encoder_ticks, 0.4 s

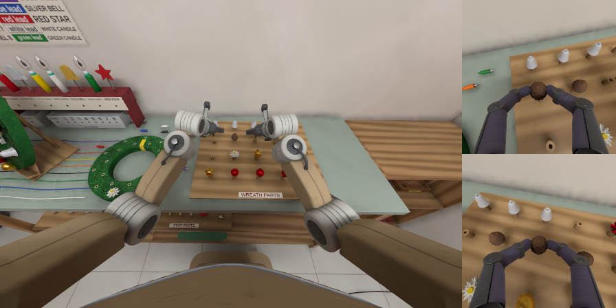R joints 34 -7 -22 84 13 -73 90, 602 -113 87, 69 13 -71, 18 -98 -1, 22, tips 0 -20 145, 0 19 146. L joints 37 -8 -27 80 11 -72 96, 607 77 95, 69 -15 -71, -21 -98 0, 22, tips 0 19 145, 0 -20 146. Torso joints 476. Base. Head 0 50. Camera 101 0 541, 64 0 -77, 0 -100 0
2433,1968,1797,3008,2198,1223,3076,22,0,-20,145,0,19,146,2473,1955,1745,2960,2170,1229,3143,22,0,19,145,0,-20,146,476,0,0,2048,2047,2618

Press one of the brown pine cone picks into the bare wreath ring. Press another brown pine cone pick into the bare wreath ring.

2443,2007,1712,3151,2252,1082,3095,7,0,13,128,0,-27,116,2571,1904,1767,2854,2166,1233,3136,7,0,-13,128,0,26,116,476,0,0,2048,2048,2618
